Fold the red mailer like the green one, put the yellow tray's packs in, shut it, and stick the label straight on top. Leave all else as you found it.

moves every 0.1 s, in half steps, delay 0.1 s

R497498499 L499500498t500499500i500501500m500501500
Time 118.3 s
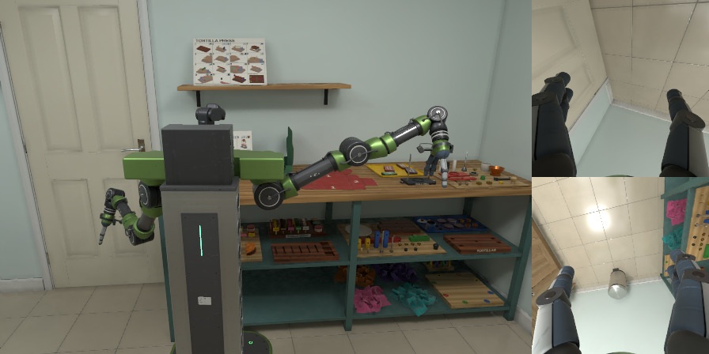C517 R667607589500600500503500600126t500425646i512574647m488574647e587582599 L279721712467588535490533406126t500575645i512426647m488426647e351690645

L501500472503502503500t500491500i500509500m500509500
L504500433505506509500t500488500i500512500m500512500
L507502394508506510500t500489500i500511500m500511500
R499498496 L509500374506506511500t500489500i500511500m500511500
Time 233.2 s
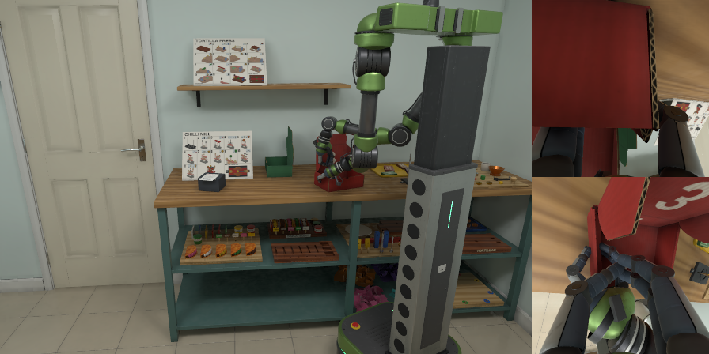C517 R582630725530588537580456540000t500496644i512505646m488503646e659580678 L579654727467567567409496459014t500517643i512482645m488488644e603591616

hold
R498520501
Rm500499499
R504500499498500501500
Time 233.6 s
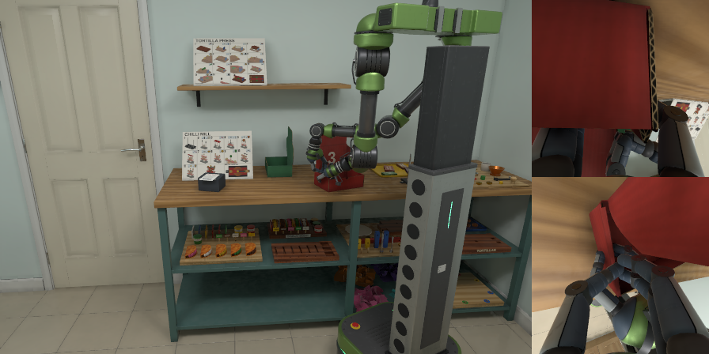C517 R577639725542587526583451528000t500496644i512505646m488503646e648572683 L579654727467567567409496459014t500516643i512483645m488489644e603591616

Li500525488m500514494
hold
Rt500499500
R502504499
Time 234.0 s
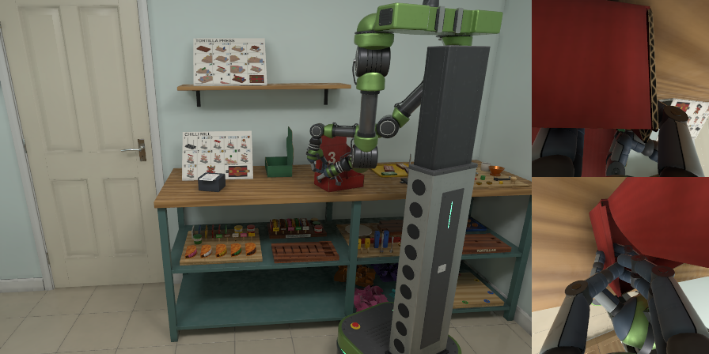C517 R577639725542587525583452529000t500496644i512505646m488503646e648572683 L579654727467567567409496459013t500516643i512483645m488489644e602591616

R500510500
R500514500
R500516500
R502516499
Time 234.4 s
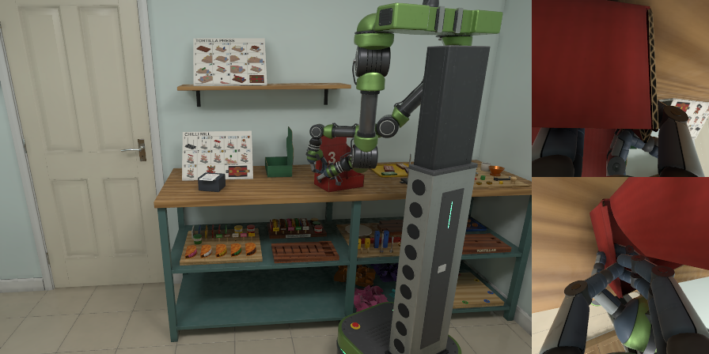C517 R577640725542587525583452529000t500496643i512505646m488503646e647571683 L579654727467567567409496459013t500516643i512483645m488489644e602591616

R502514499t500499501
R504514501t500501500i500497499m500496499 L499504498t500482493i500525487
R506516500 L499506498
R509520501 L500508500
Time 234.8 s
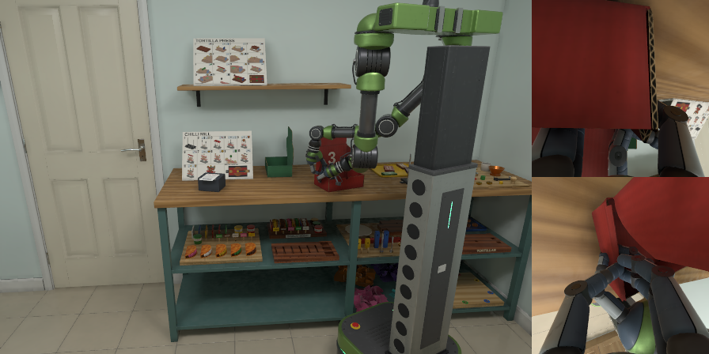C517 R577642725542587525583452529000t500496643i512505646m488504646e646571684 L579654727467567567409496459013t500516643i512484645m488489644e603591616

R509524501 L502512499
R511528502t500502500i500497498m500494498 L502514499
R511532502t500500501 L502516499t500483494i500522489m500514493
R514534504 L502516499
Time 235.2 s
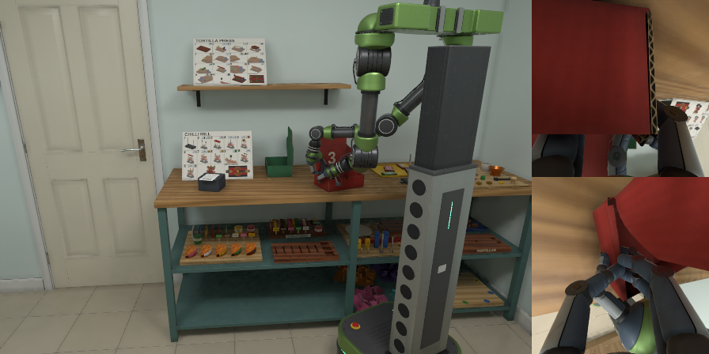C517 R576643725542587525583452529000t500498642i512505646m488506647e646570684 L579654727467566567409496459008t500515643i512489643m488491643e603591616

R516536503 L504514499t500482494i500516492m500513493
R516538503 L504514499m500513494
R517538505t500499501i500493498
Lt500482493m500513493
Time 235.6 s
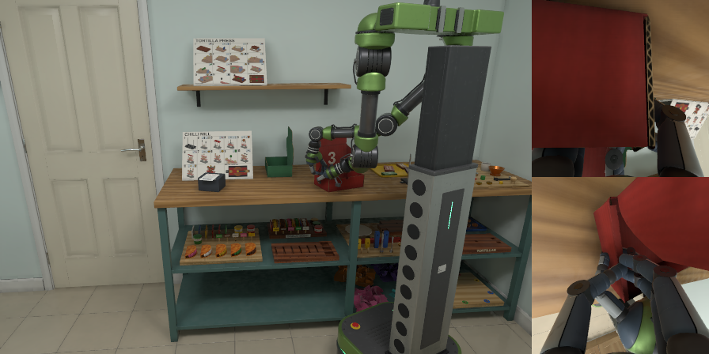C517 R576644725542587525583452529000t500501641i512507646m488508647e645569684 L579655727467566567409496459004t500514644i512494642m488493642e603591617

Rt500499501i500492497m500489496
R518534504t500496502i500494498m500490497
hold
L504510501
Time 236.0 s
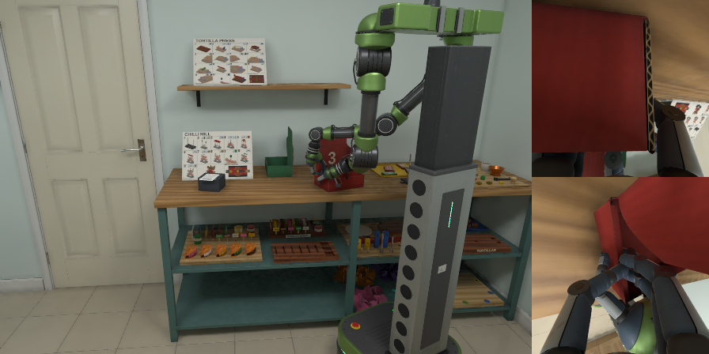C517 R576644725542587525583452528000t500502640i512508646m488509647e645569684 L579656727467566567409496459004t500514644i512493642m488493643e603591617

hold
hold
hold
Li500514493m500514492
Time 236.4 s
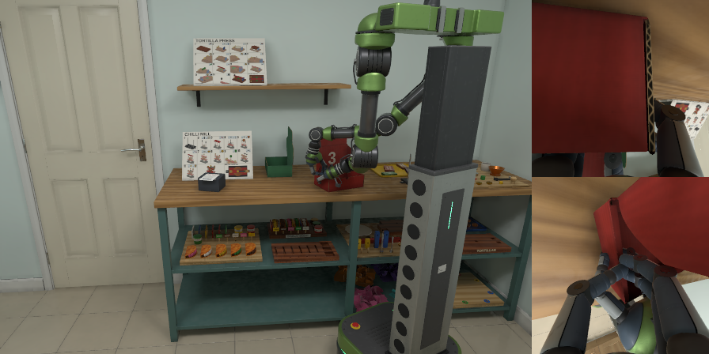C517 R576644725542587525583452528000t500502640i512507646m488509647e645569684 L579656727467566567409496459004t500514644i512493642m488493643e603591617

hold
hold
R516524503t500497502i500493498m500489497 L504504501t500489496i500509496m500509496
R513514502 L504496501t500498499i500502499m500502499
R511502500t500499502i500492498 L504490501t500501500i500499500m500499500
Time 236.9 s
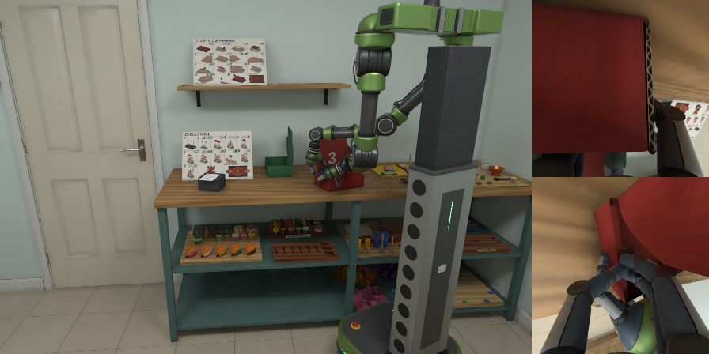C517 R576644725542587525583452528000t500502640i512507646m488508647e645569684 L579656727467566567409496459004t500514644i512493642m488493643e603591617

R508494499t500500501i500492497m500489496 L503486501
R506486498 L503486501
R504482499t500503499i500492496m500489495
Rt500504498i500492496
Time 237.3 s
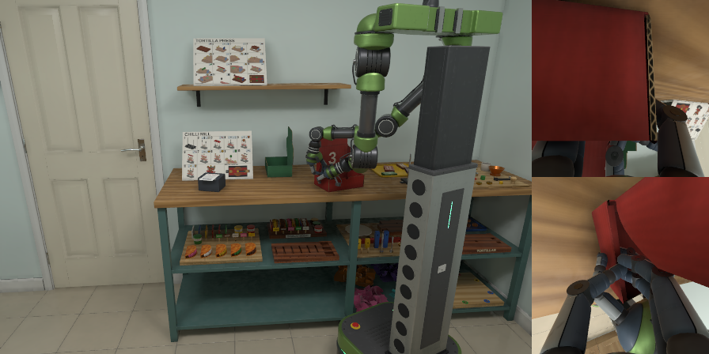C517 R577643726543587525583452529000t500500642i512505646m488505646e646571684 L579655728468567567409496459008t500517644i512492643m488492643e603591616

R501492497t500505498i500491496m500490496 Lt500498499
R503500497t500506497i500491496m500488495 Lt500497499i500501499
R503508497t500507497i500490496m500489495
R502510499t500508496i500490495
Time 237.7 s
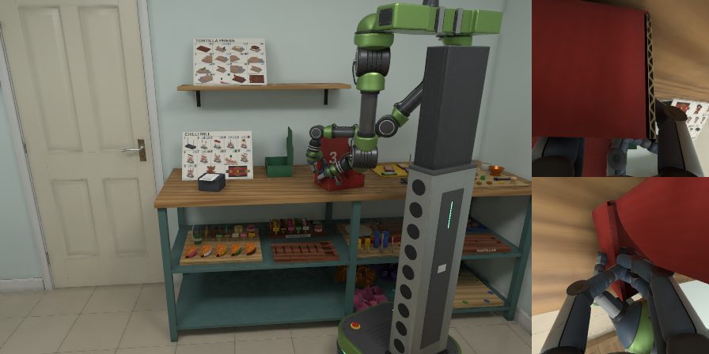C517 R577642725542587525583452529000t500500642i512504646m488503646e647571684 L579654727468567567409496459008t500517644i512492643m488491643e603591616

R504510499i500490495m500489494 Lt500497499i500502499m500501499
R504508501t500509495i500489494m500488493 Lm500502499
R504506499t500504498i500493496m500492496 Lt500497499
Rt500497502i500498499m500497499 Li500503499
Rt500495503i500501500m500499500
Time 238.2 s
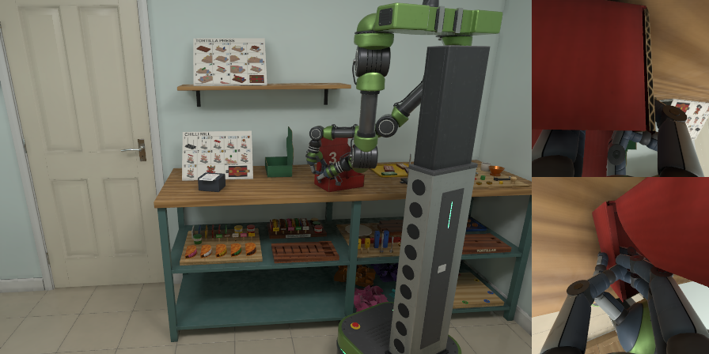C517 R577643725542587525583452529000t500500641i512503646m488503646e647571684 L579654727467567567409496459008t500516644i512491643m488491643e603591616

Rt500495502m500499500
Lt500496499i500503499
hold
R505486496508498504500t500496502i500501500m500499500 Lm500503500
